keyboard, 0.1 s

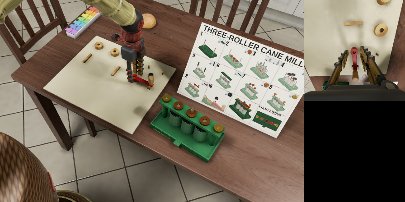R -62 853 735, 0 100 0, 49 0 87, 43. Camera 898, 1 82 57, 100 -1 0

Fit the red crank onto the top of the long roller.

> f2 x26
